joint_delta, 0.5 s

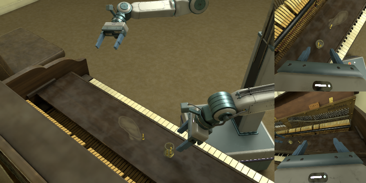R joints 27 -13 65 53 -60 -62, 719 59 991, 43 83 -35, 83 -52 -21, 91. L joints -14 48 94 55 -49 -16, 473 515 876, 48 -13 -87, -26 -97 0, 68. Torso joints 919. Camera 646 1032 1599, -4 -73 -68, -100 9 -3

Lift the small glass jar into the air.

R588480216788503083477 L500500500500500501500
